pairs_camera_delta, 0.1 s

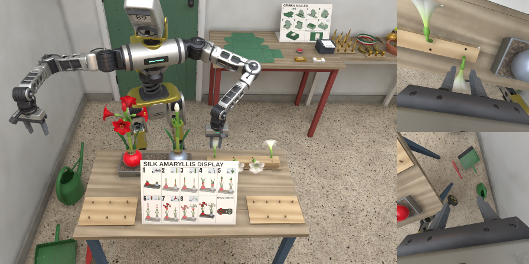R -733 -3 1414, -3 73 68, -99 -12 8, 64. L 87 69 1585, -3 77 64, -100 -1 -4, 32. Base. Camera 1254, 3 -73 -68

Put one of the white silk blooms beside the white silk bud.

R: position x=+0 y=+0 z=+0 | L: position x=+0 y=+3 z=+2 | base forward=+0 left=+0 turn_left=+0.0
